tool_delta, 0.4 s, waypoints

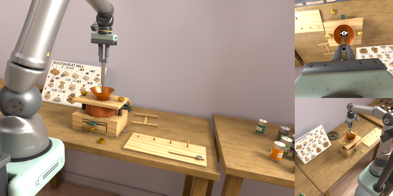R -196 145 1013, 1 100 0, -98 1 22, 17. Base. Camera 499, 3 30 95, 99 -10 0

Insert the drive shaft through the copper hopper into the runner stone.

R500500559500500500483
